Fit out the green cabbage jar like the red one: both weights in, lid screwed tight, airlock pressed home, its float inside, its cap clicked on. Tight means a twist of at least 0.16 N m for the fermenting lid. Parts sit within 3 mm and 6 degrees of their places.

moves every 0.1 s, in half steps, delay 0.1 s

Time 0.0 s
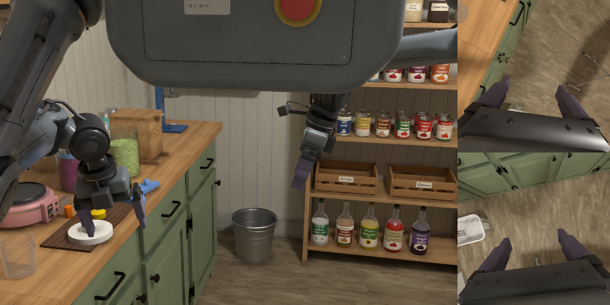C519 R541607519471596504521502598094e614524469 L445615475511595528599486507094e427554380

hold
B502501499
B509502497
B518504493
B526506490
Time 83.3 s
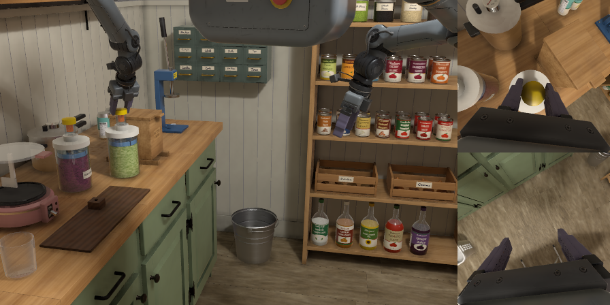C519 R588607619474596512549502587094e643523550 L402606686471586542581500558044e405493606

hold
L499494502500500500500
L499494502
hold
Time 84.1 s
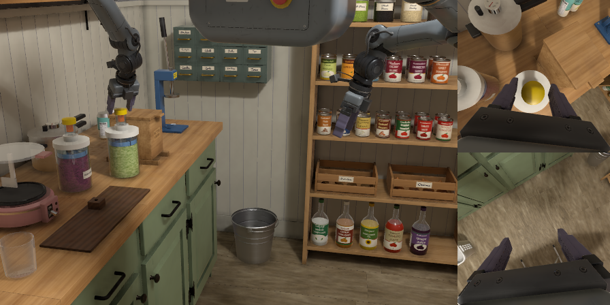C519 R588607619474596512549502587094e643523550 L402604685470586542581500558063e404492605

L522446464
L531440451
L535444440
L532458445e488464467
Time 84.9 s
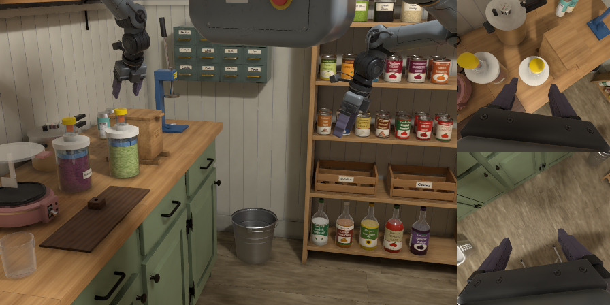C519 R588607619473596512549502587094e643524550 L412587669470586542581500558063e399477594

hold
hold
hold
hold
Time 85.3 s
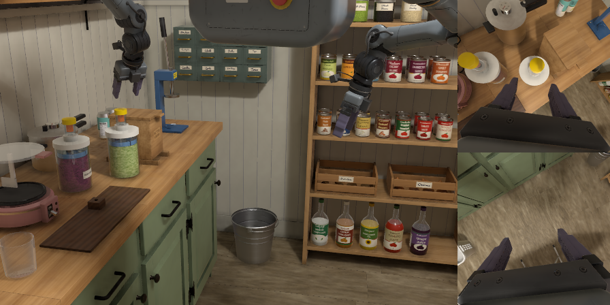C519 R588607619474596512549502587094e643524550 L412587669470586542581500558063e399477594

hold
hold
hold
hold
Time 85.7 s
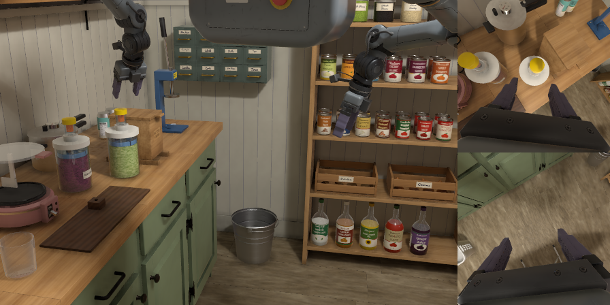C519 R588607619474596512549502587094e643524550 L412587669470586542581500558063e399477594

done
